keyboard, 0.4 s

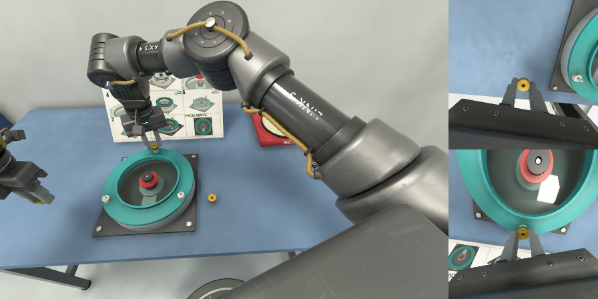R -227 443 420, 0 100 0, -89 0 -45, 22. L -445 422 220, 0 100 0, 100 0 -6, 24. Base. Camera 527, 0 74 67, 100 0 0

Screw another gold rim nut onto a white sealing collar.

R> d3 e48 x22 L> x24
